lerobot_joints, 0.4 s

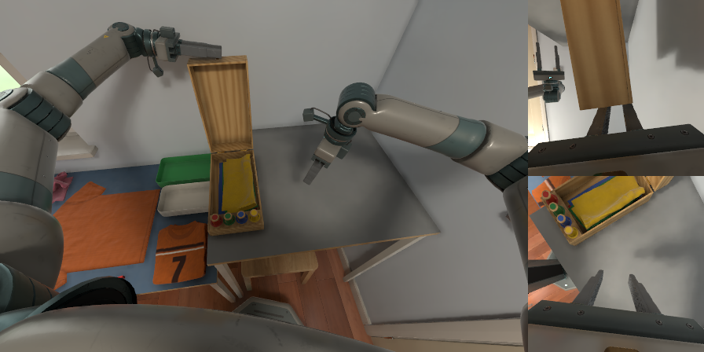R joints 77 32 -79 115 79 -89 14, 547 -69 183, 7 16 -99, 93 -38 0, 59. L joints 80 49 -70 59 -25 66 -73, 790 278 420, 29 -95 -15, 95 30 -9, 25. Torso joints 905. Base. Head 10 52. Camera 131 15 675, 60 11 -79, 17 -98 0
{"right_j1.pos": 77.2, "right_j2.pos": 31.6, "right_j3.pos": -78.9, "right_j4.pos": 115.1, "right_j5.pos": 79.2, "right_j6.pos": -88.9, "right_j7.pos": 13.7, "right_grip.pos": 46, "left_j1.pos": 79.7, "left_j2.pos": 48.6, "left_j3.pos": -69.9, "left_j4.pos": 59.4, "left_j5.pos": -25.2, "left_j6.pos": 65.9, "left_j7.pos": -73.2, "left_grip.pos": 20, "t1.pos": 904.7, "forward.pos": 0.0, "left.pos": 0.0, "turn_left.pos": 0.0, "pan.pos": 10.0, "tilt.pos": 52.0}

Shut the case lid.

{"right_j1.pos": 77.2, "right_j2.pos": 31.6, "right_j3.pos": -78.9, "right_j4.pos": 115.0, "right_j5.pos": 79.2, "right_j6.pos": -88.9, "right_j7.pos": 13.7, "right_grip.pos": 46, "left_j1.pos": 79.8, "left_j2.pos": 48.5, "left_j3.pos": -70.0, "left_j4.pos": 59.3, "left_j5.pos": -25.3, "left_j6.pos": 66.0, "left_j7.pos": -73.0, "left_grip.pos": 16, "t1.pos": 904.7, "forward.pos": -0.1, "left.pos": 0.1, "turn_left.pos": 0.0, "pan.pos": 9.8, "tilt.pos": 51.9}
